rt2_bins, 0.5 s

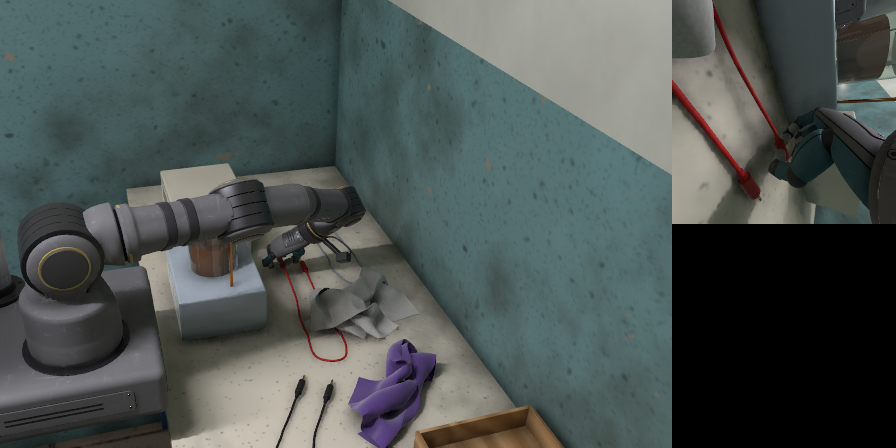R 447 315 17, 2 51 -86, -100 2 -1, 1, tips 15 29 90, 17 48 91, 5 37 54. Base. Camera 137 -900 836, 29 82 -50, 95 -31 4

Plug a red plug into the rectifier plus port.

0 130 159 193 126 117 88 255 128 125 130 127 131 130 128 129 128 128 128 128
